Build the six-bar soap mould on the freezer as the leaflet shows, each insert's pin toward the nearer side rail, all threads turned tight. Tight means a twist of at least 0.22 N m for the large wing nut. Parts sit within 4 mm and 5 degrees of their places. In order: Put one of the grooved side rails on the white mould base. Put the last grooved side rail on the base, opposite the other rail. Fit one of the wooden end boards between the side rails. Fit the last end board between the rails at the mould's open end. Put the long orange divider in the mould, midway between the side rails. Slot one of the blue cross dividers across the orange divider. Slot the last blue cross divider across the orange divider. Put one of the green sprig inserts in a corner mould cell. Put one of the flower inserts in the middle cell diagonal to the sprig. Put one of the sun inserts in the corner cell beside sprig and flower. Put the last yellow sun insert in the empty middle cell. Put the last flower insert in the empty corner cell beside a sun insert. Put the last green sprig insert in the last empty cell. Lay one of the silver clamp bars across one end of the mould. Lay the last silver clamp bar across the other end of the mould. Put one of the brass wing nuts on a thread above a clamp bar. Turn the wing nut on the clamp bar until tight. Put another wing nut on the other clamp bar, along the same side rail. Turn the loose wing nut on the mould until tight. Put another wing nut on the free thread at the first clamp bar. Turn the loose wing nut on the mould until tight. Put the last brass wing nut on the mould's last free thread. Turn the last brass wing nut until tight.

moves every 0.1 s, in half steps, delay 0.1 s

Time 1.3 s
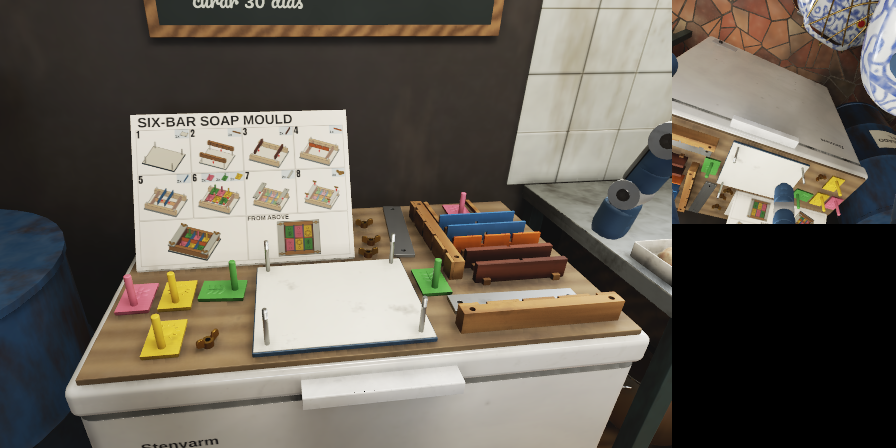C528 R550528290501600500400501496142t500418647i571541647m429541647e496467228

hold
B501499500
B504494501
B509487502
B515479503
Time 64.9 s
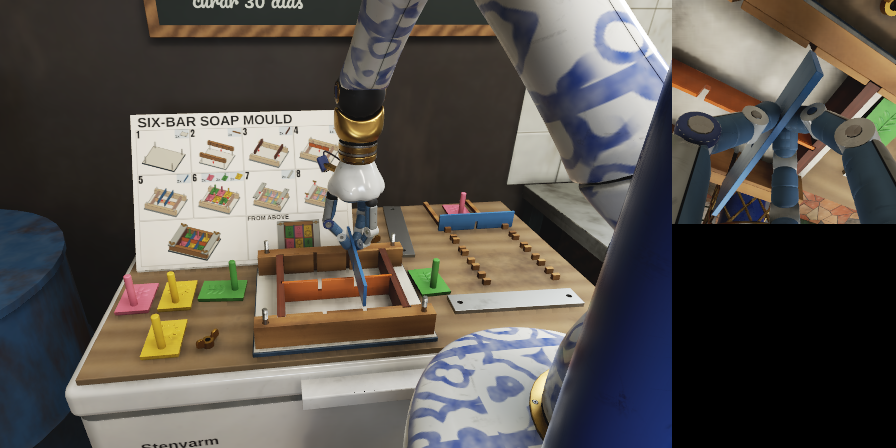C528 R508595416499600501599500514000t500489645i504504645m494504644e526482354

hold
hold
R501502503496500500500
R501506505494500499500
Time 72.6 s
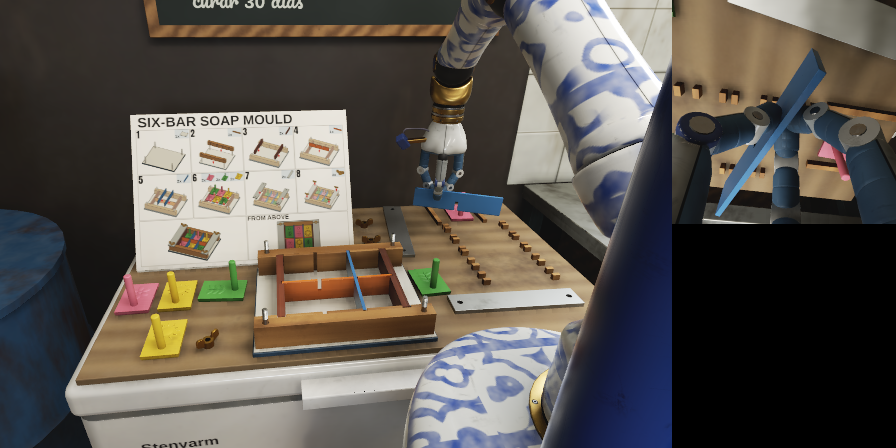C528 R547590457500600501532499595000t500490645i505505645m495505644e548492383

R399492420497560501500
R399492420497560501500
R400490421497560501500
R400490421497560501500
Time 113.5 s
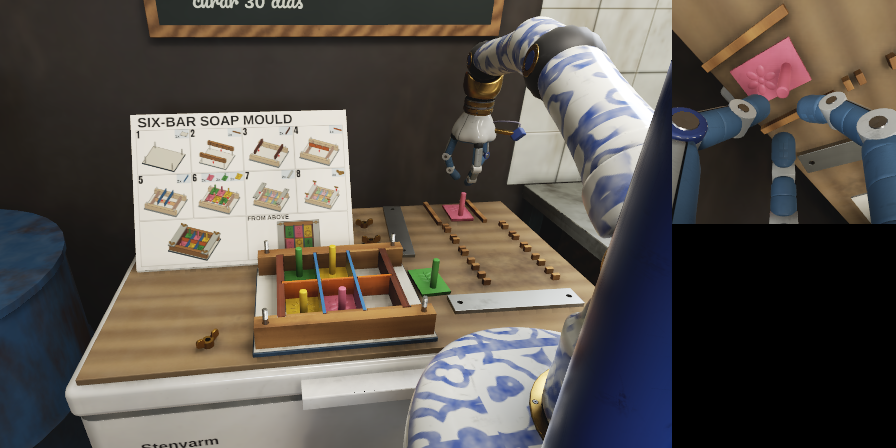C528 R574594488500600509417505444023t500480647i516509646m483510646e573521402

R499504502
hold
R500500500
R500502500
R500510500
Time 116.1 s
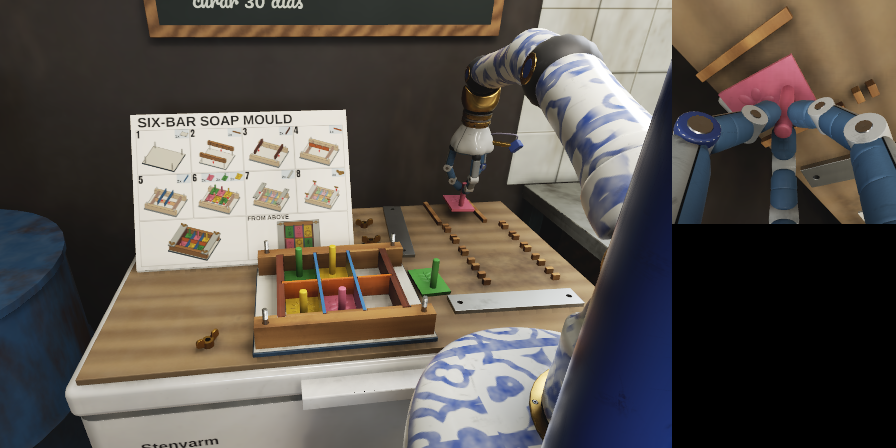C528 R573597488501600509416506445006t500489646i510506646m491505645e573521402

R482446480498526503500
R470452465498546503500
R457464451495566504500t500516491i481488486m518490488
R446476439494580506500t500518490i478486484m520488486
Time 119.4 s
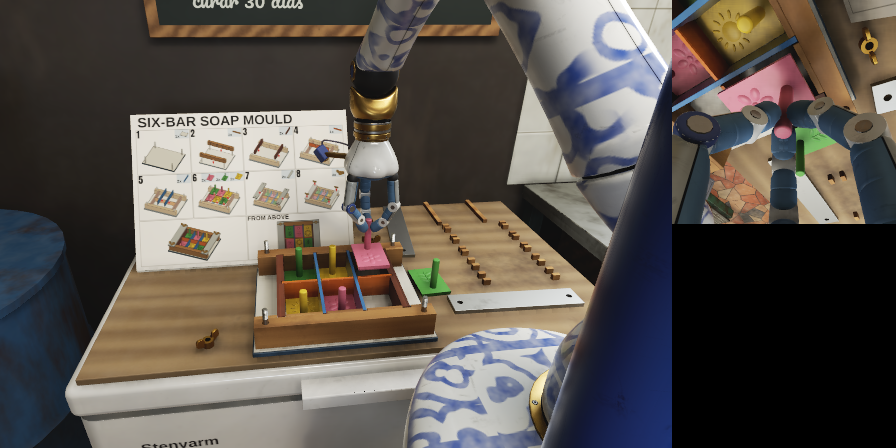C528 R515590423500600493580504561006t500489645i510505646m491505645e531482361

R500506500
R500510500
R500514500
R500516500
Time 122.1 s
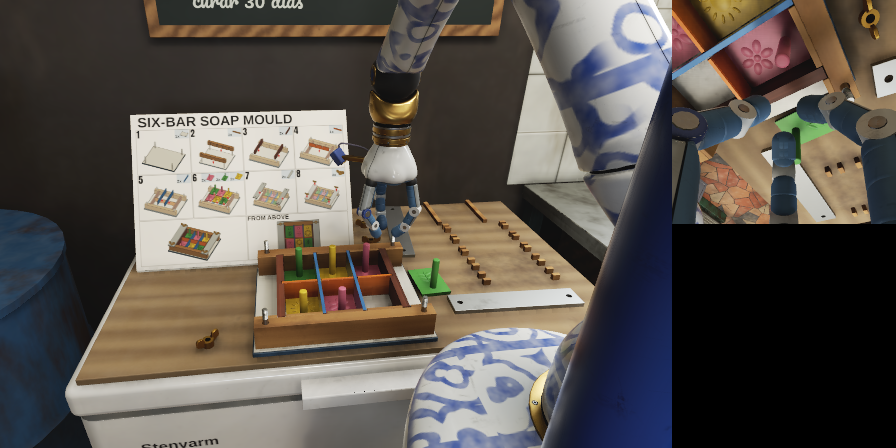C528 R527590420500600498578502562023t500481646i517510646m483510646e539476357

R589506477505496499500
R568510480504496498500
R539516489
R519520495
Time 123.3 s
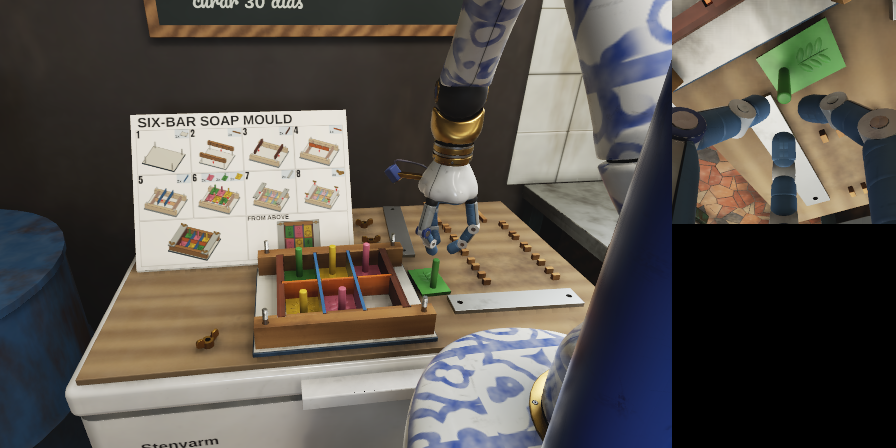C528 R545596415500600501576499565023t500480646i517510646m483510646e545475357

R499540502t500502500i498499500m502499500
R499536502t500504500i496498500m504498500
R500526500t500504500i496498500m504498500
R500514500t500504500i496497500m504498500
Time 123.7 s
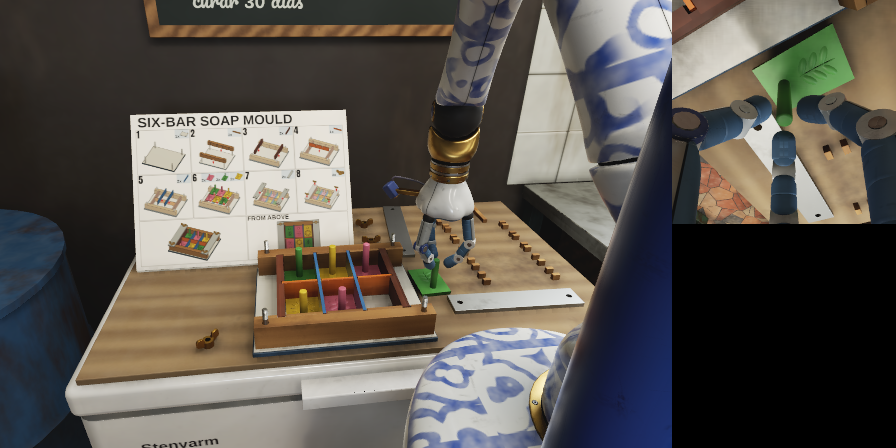C528 R545603415501600501576499565018t500483646i515509646m485508647e543478362

Rt500504500i496497500m504498500
Rt500504500i496497500m504497500
Rt500501500i499499500m501499500
Rt500509496i488493493m512493493
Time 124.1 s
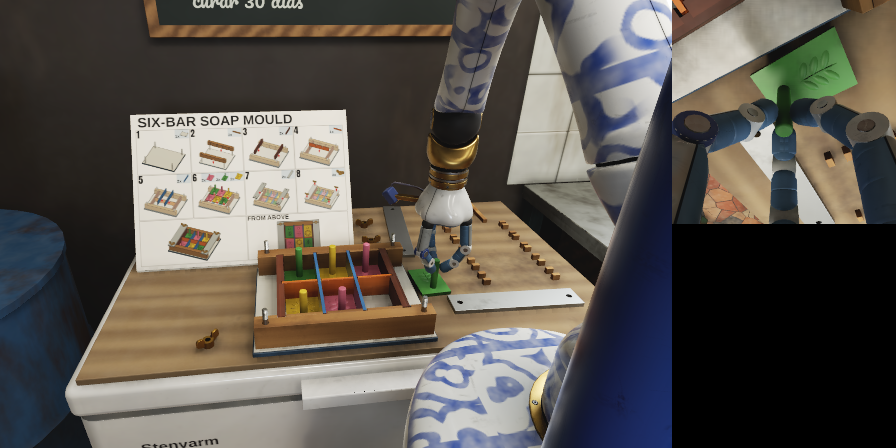C528 R545604415501600501576499565010t500487647i511507647m489506647e543478363

Rt500516491i480488486m520489486
Rt500517490i479488484m521488484
Rt500515491i481489486m519489486
R500498500m518489488
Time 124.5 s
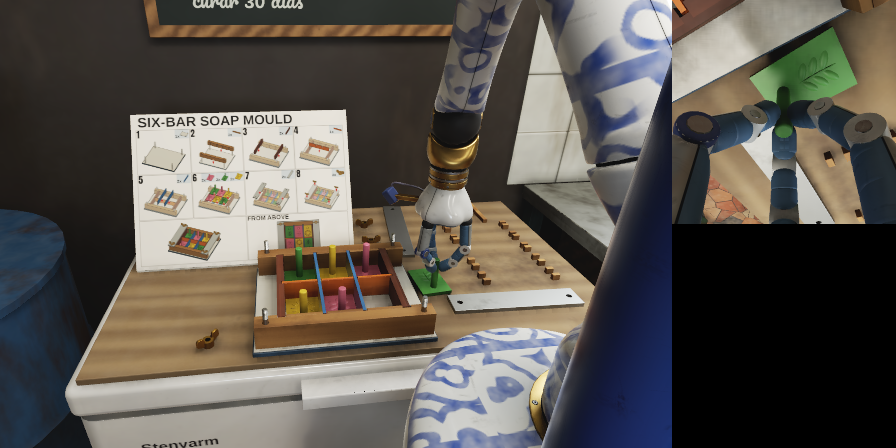C528 R545604415501600501576499565006t500489646i509506646m491505645e543478363

R500492500
R500486500m519489487
R501478498t500515491i481488486
R501474498
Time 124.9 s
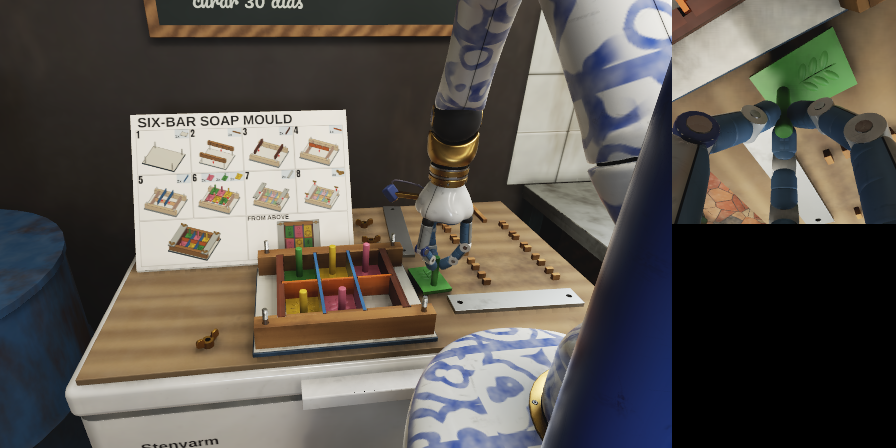C528 R545602415501600501576499565006t500489646i509506646m491505645e543477361

R498470496
R489466491
R474456477500502500500t500516491i480488486m519488486
R458450461
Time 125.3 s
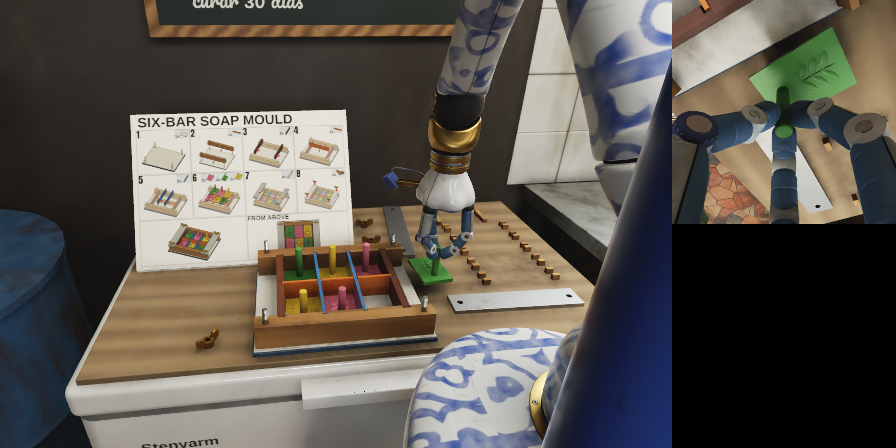C528 R543595413500600501576499565006t500489645i509506646m491505645e545473354

R440454440500504500500
R427464428498506499500t500518489i477486483m522487483
R424474428498506499500t500521487i475485479m525485480
R431484437498504499500t500523485i472483476m527484477
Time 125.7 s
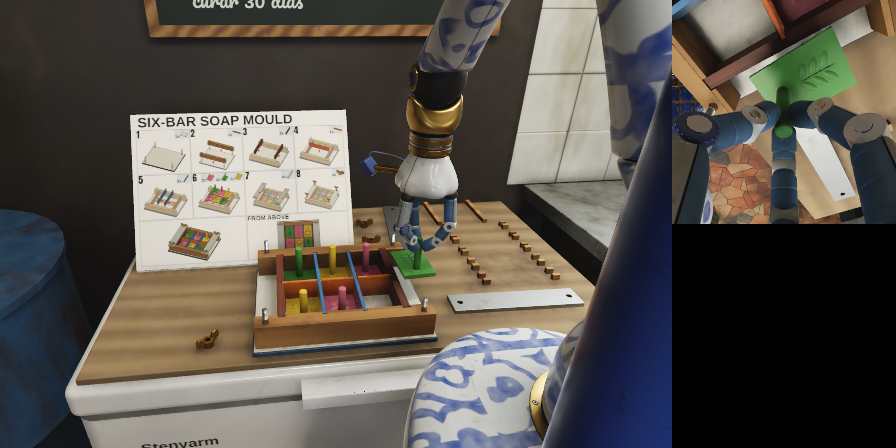C528 R529586401500600502578499563006t500489645i509505645m491505645e547468341

R448496450500504500500
R466508468t500521487i475485480m525485480
R482514484t500516490i480487485m520488486
R493514496
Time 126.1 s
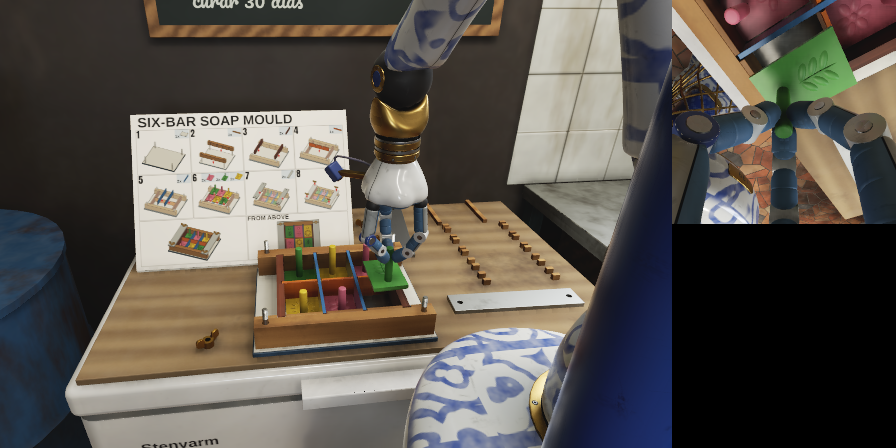C528 R519587392501600502579498561005t500489645i509505645m491505645e546468338

R498512499t500517490
R501510498i479487484m520488485
R500506500t500518489i478487483m521487484
hold
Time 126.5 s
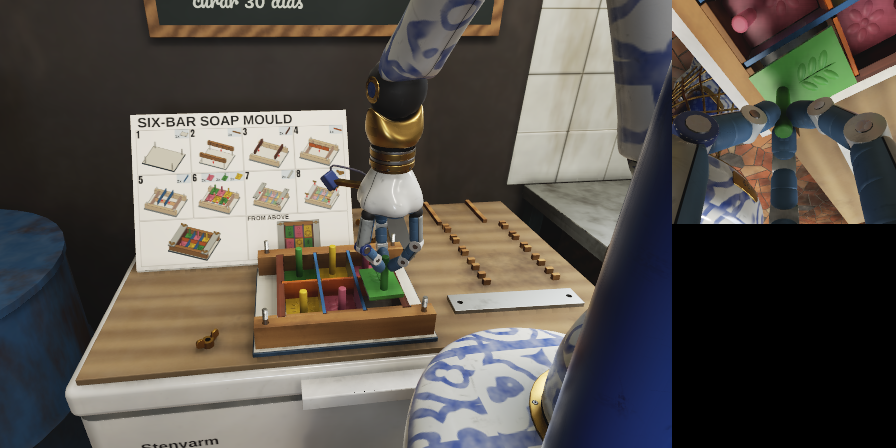C528 R519589391501600502579499561006t500489645i509505645m491505645e544468339

hold
hold
R500504500501504503500
R499508502502506504500e491502499
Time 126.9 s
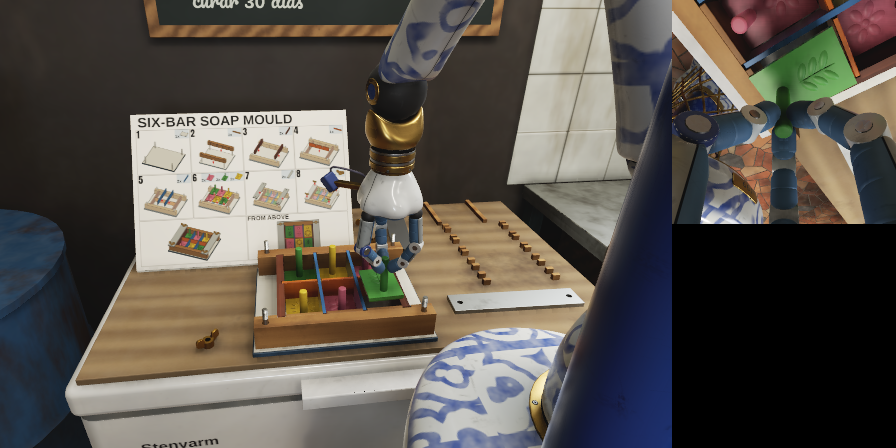C528 R519590391500600502580499560006t500489645i509505645m491505645e544468339

R499508502
R498508499
R500510500
R500512500
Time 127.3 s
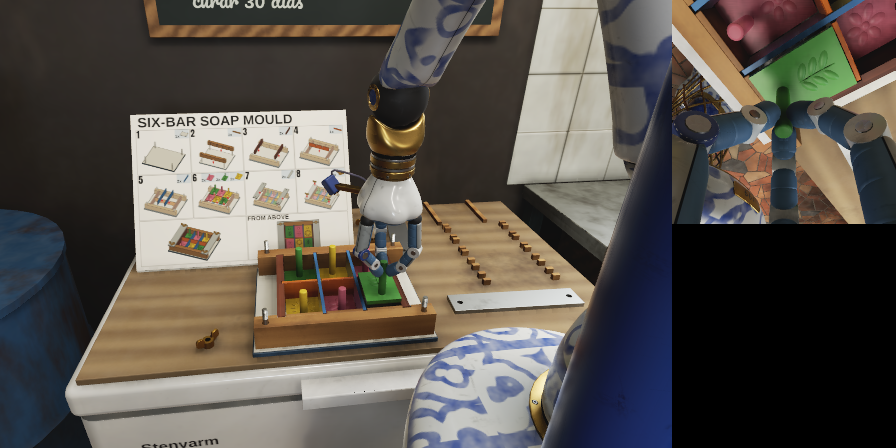C528 R519592392499600503581499559006t500489645i509505645m491505645e542469340

R500516500
R500520500
R500524500
R500528500
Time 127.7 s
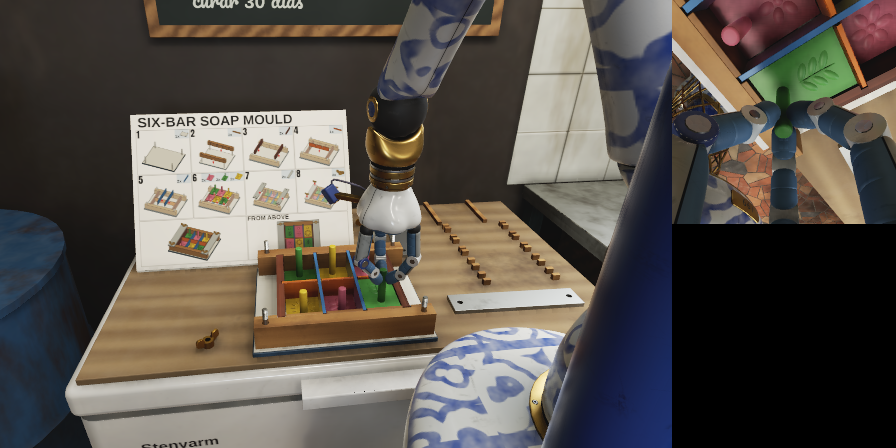C528 R519596391499600503581499559006t500489645i509505645m491505645e540470342

R500528500
R500524500
R500518500
R501512498
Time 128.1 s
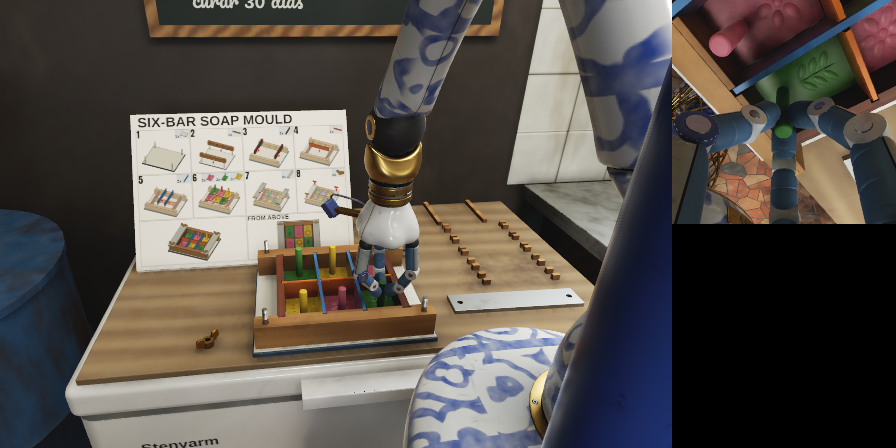C528 R519601392499600503581499559006t500489645i509505645m491505645e536472345

R500506500
Rt500520488i477485482m523486483
Rt500522486i474483478m526484479
Rt500525483i471482474m529482475
Rt500520487i476485480m524485481
R500500500t500507497i491494495m509495495
Rt500499500i501500500m499500500
Rt500499500i501501500m499501500
R500498500t500498500i501501500m499501500
R500490500t500498500i501501500m499501500
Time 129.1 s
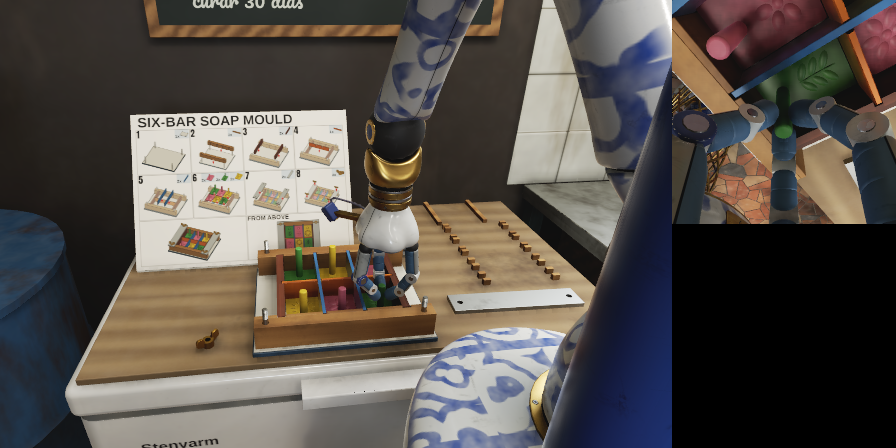C528 R519602392499600503581499559010t500487646i511507646m489506646e536473345

R503478499t500496500i503502500m497502500
R503468499
R500462500i504502500m496502500
R499462502498502499500t500498501
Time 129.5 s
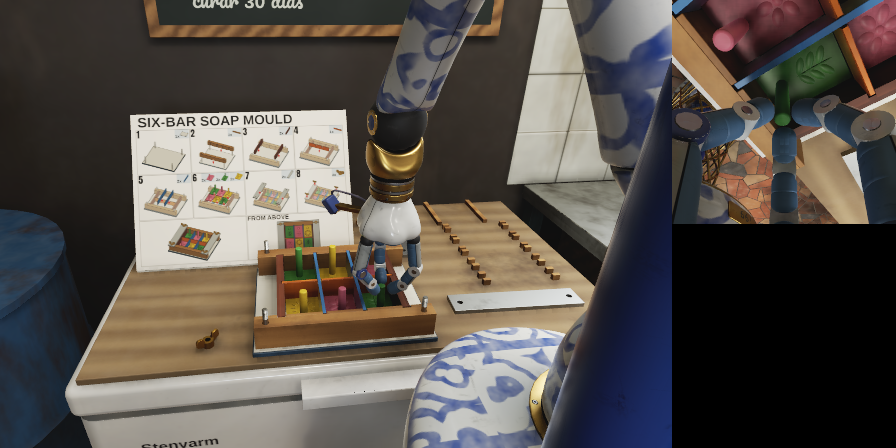C528 R519597391499600503581499559017t500483646i514508646m487508646e540470342

R500466500i503501501m497501501
R500478500497500498500t500498501m498501501
R500488500
R500496500497500498500
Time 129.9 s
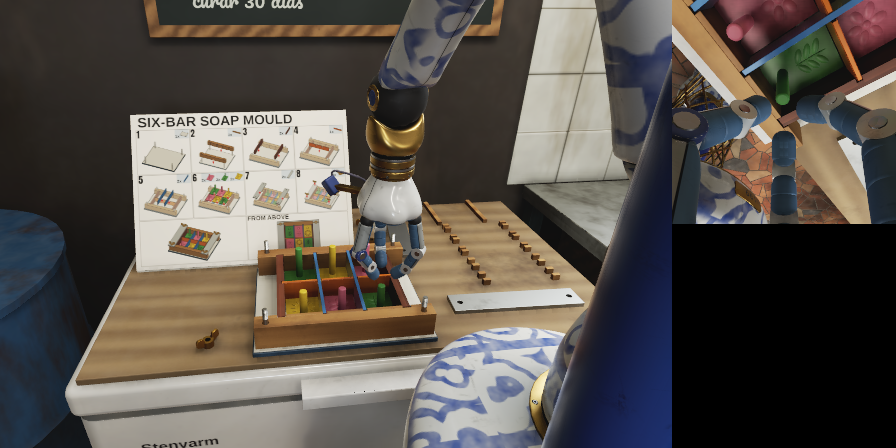C528 R519591391500600501581500558022t500481647i517509646m484509646e542469340

hold
hold
Ri501501500m499501500
Rt500491503i508505503m492505503
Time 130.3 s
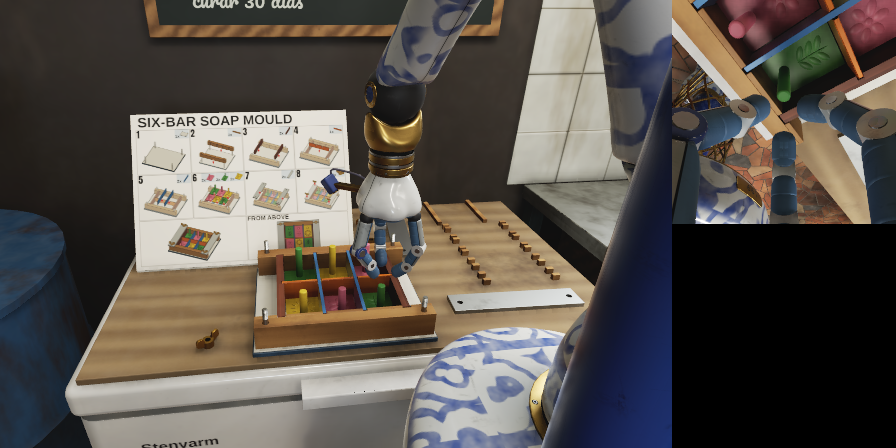C528 R519590391500600500581500558023t500480647i517510647m483510647e542469340

Rt500471506i525515506m475515506
Rt500452503i542524503m458524503
Rt500452497i544525497m456525497
Rt500469494i531518494m469518494
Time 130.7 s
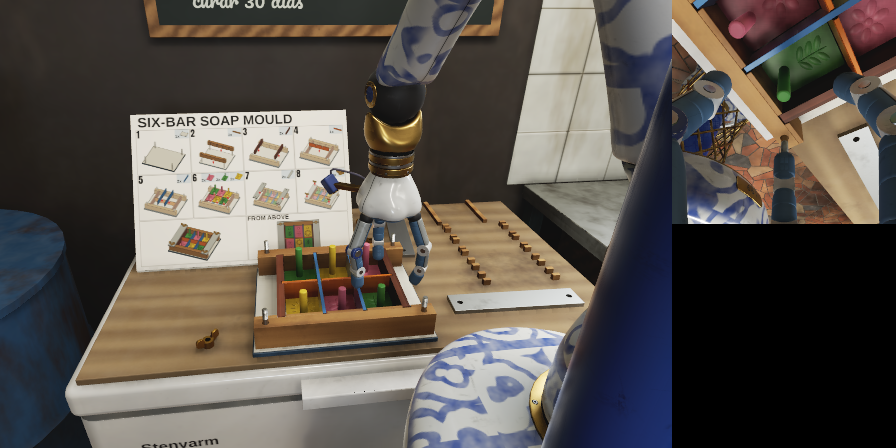C528 R519590391500600500581500558114t500434651i556532652m444532652e542469340

Rt500483495i515509495
hold
Rm498501499
Rt500500499
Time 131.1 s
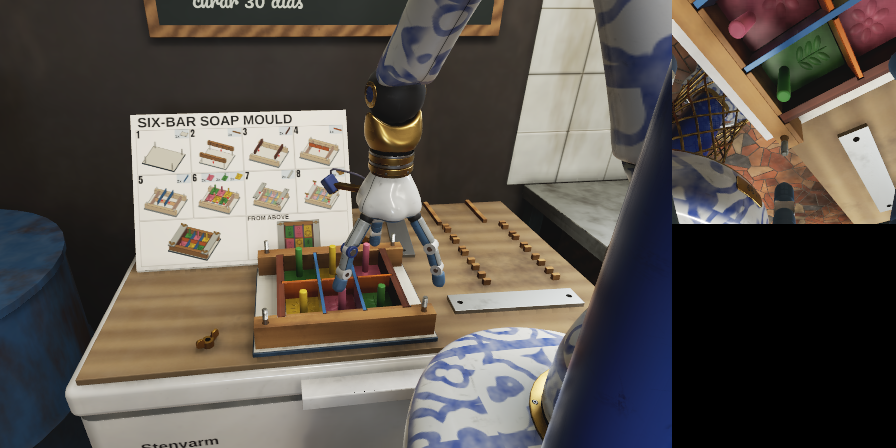C528 R519590391500600500581500558142t500417646i571541647m429541647e542469340

R502498501t500507500i498499500m502499500
R502488504t500512500i493496500m507496500
R503478511500502500500t500513501i490494500m510494500
R507482527500506500500t500510500i491495499m509495499
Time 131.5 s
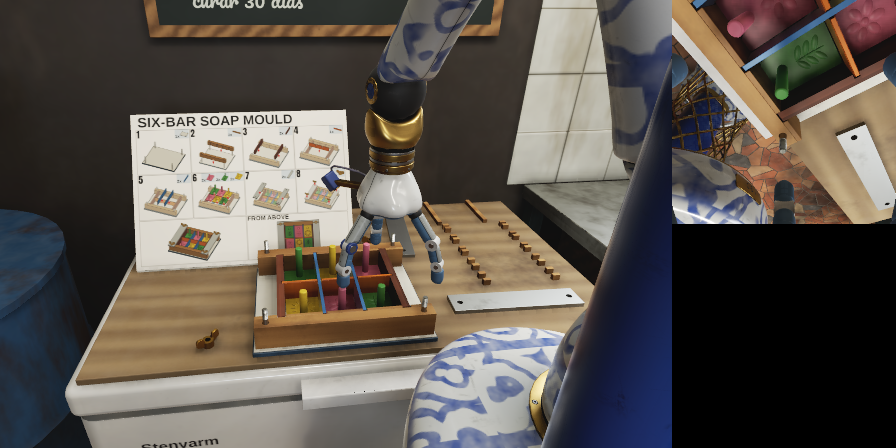C528 R519588392500600500582500558130t500429647i563537647m436537647e543468339

R510492548500510500500t500506500i491495499m509495499
R517502573500516500500t500504500i491495500m509494500
R520508591500520500500t500504500i490494500m510494500
R525512602502522501500t500506500i489494500m511494500
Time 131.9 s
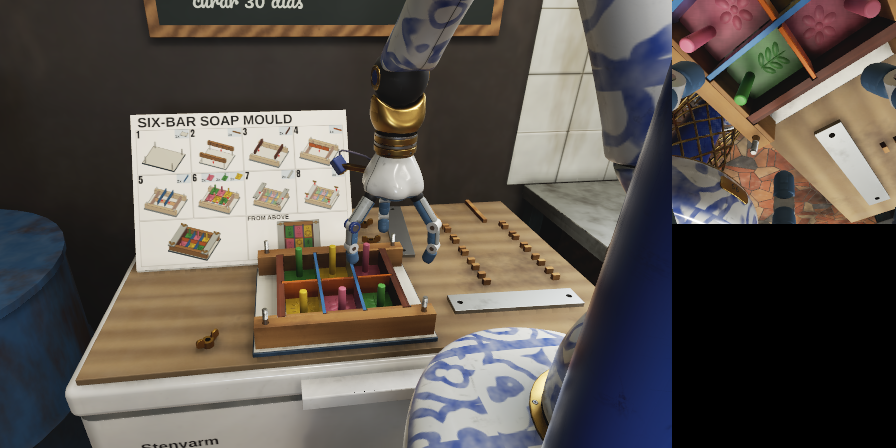C528 R522588407500600500587500549107t500436647i552530647m448530647e539472347

R526516607502524501500t500507500i490494500m510494500
R525516609502526501500t500508500i491495500m509495500
R524518611503524499500t500508500i496497500m504497500
R526518612503524499500t500508500i497498500m503498500
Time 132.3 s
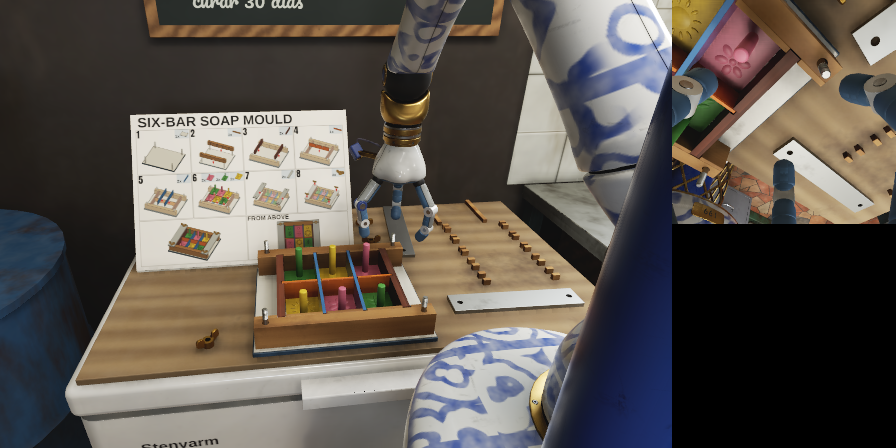C528 R528591430500600500595500532084t500446647i541524647m458524647e534482363

R527516610503524499500t500508500
R527516610502524501500t500505499i489494498m512494498
R525516609502524501500t500501500i499500500m501500500
R524520603503524499500t500501500
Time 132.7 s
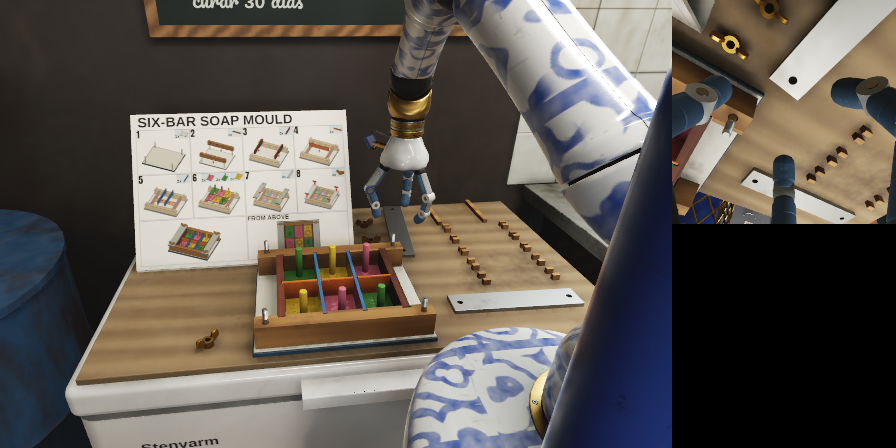C528 R534595453500600499599500515070t500453646i535520646m465520646e534497380

R524524596503522499500
R518534579504518500500
R513542557504512500500
R506540532502508501500
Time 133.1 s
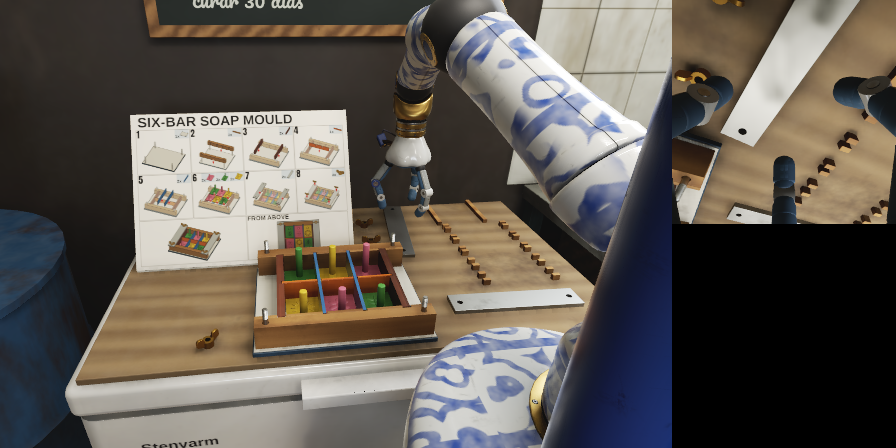C528 R538602470501600500600499502076t500454647i539523647m461523647e537513393

R502532513
R501518503
hold
hold
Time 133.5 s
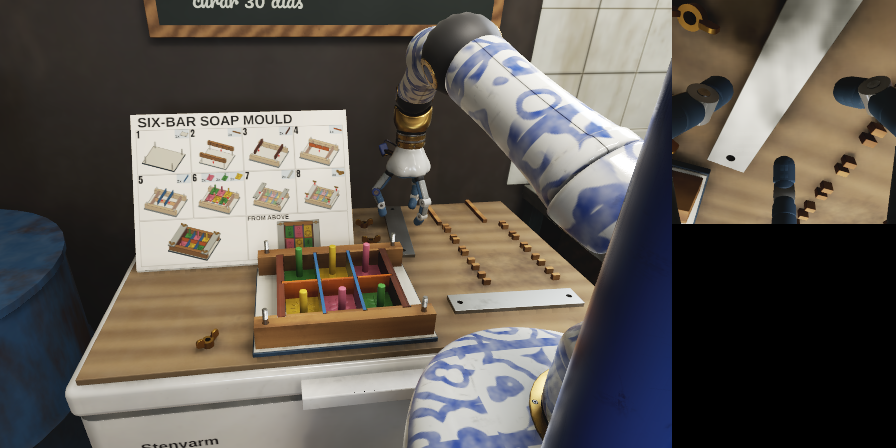C528 R538607471501600500600499500076t500454647i539523647m461523647e538516395

hold
R499508502
R497518501
R497532501
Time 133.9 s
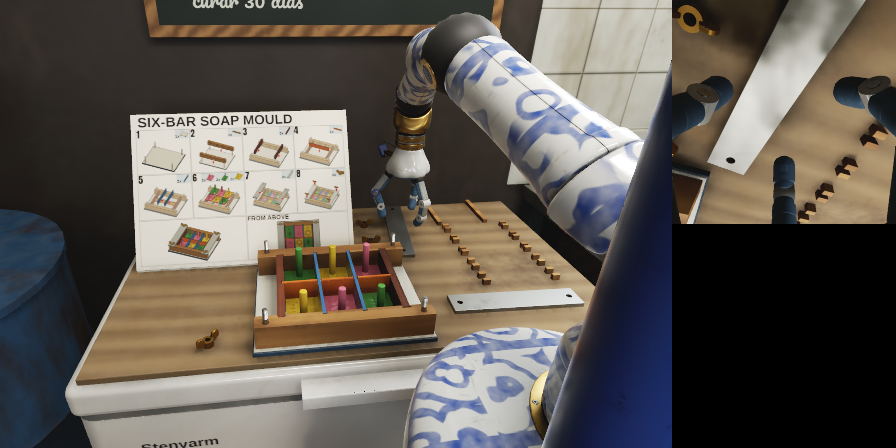C528 R538608472501600501600499500076t500454647i539523647m461523647e538517395

R498540499
R500534500
R500524500503498499500t500503500i498498499m502498499
R500514500t500505497i496497496m504497496
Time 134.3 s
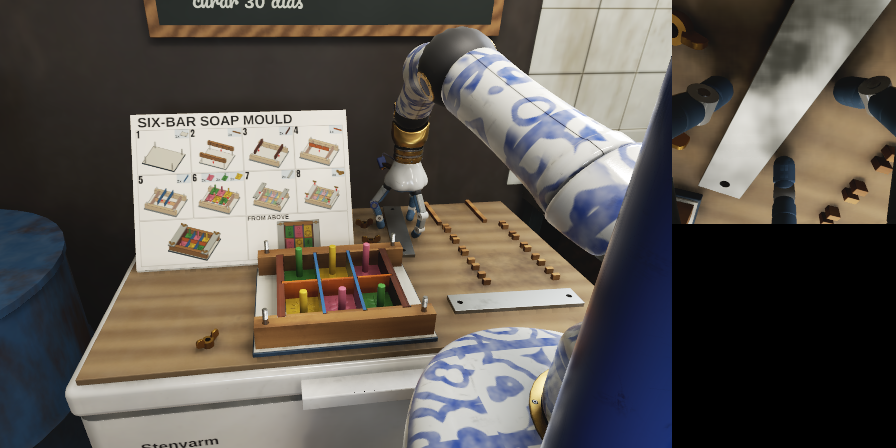C528 R538616472501600501600499501075t500454647i539523646m461523646e538521396

R500508500500500500500t500505496
R500506500t500505494i496498494m505497494
R500504500t500505494i496498494m504498494
R500504500t500506494i496498494m504498494
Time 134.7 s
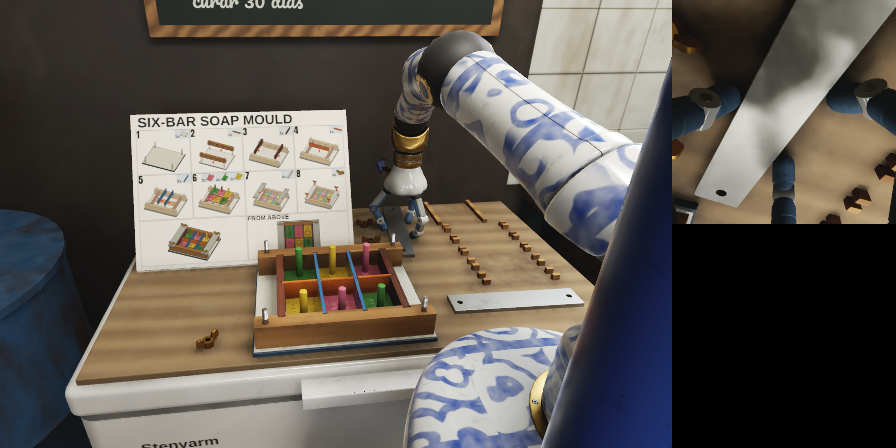C528 R538617471501600501600499501060t500461640i533519640m467519640e538522396

R500504500t500503498i496498494m504498494
R500504500t500498503i496497495m504497495
R500504500i495497496m505497496
R500504500t500499502i495496498m500499501
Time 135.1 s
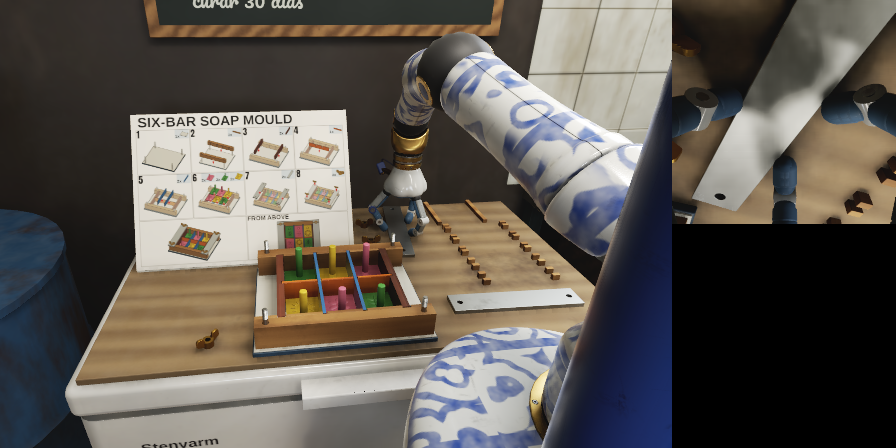C528 R538617472501600501600499501054t500461640i528517634m472517634e538522396

R500508500
Rm498500502
Rt500503499i501499499m501499499
Rt500508496i498497499m505497498
